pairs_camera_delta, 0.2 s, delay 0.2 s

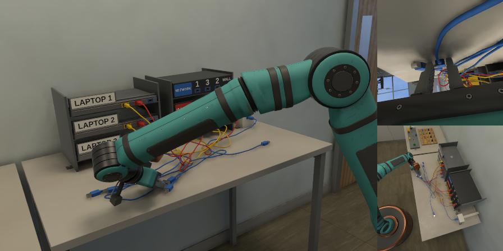R -96 178 976, 44 39 81, -85 -11 52, 23. Camera 471, -5 -95 -30

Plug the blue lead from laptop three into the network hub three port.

position x=+5 y=-2 z=+7 rotation rx=+0.0 ry=-0.1 rz=+0.4 grip=-23
